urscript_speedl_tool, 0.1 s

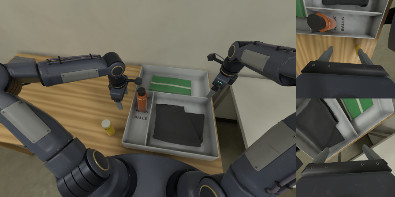R 328 506 417, 1 100 10, 64 -8 77, 110. L -124 546 375, 0 100 1, -17 1 -98, 82. Base. Head 8 55. Camera 778, 0 82 57, 100 0 0

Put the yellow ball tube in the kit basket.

speedl(in_tool([0.000, 0.000, 0.000, 0.00, 0.00, 0.00]), a=5) # right
rq_move(1) # right
speedl(in_tool([-0.095, 0.111, 0.024, 0.00, 0.00, 0.00]), a=5) # left
rq_move(65) # left
set_base([0.000, 0.000, 0.00])
set_head([0.00, 0.00])
